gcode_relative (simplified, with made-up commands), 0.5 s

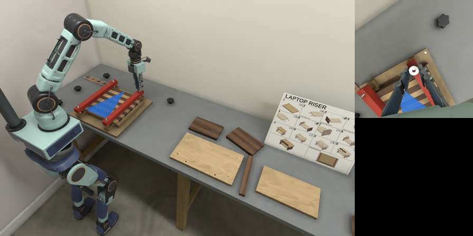R 549 -135 124, 0 -1 -100, -25 -97 1, 29. Base. Camera -403 -927 991, 64 34 -68, 48 -87 2

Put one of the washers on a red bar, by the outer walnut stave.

G91 G1 X0.6 Y0.5 Z-9.9 A0.0 B0.0 C0.0 S19.4
